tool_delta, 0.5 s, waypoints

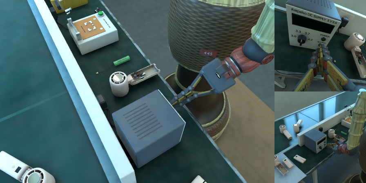R 96 598 364, -81 51 -29, -50 -34 80, 0. Camera 656, -4 82 57, 100 4 0

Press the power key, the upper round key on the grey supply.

R503503505499496500501
